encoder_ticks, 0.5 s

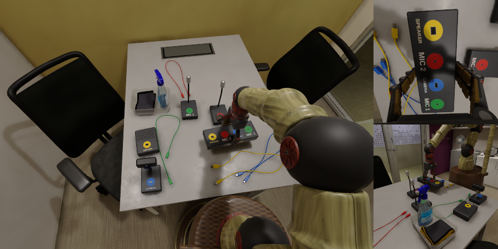R joints -1 -22 75 81 -1 46 76, 479 3 80, 0 -1 -100, 96 27 0, 96. Torso joints 128. Base. Head 3 58. Camera 47 195 855, 52 3 -85, 5 -100 0
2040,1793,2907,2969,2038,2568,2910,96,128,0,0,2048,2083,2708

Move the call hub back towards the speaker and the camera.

1904,1786,2912,3000,2045,2540,3047,86,128,0,0,2048,2081,2708
